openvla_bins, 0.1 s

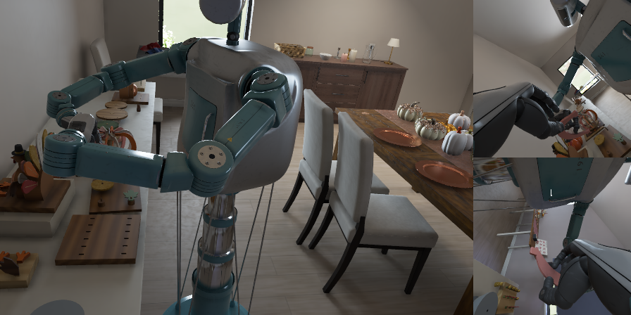R -434 5 1081, 5 92 -38, 94 -17 -28, 11, tips 17 28 106, 18 64 108, 6 45 65. L -362 -39 938, -21 33 92, 7 94 -32, 18, tips 15 -30 125, 24 -64 125, 6 -63 125. Base. Camera 907, 11 -89 -43

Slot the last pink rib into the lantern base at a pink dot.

128 128 128 128 128 128 19 128 128 128 128 128 128 128 128 128 126 129 135 129 128 128 48 128 128 128 128 128 128 128 128 128 128 128 128
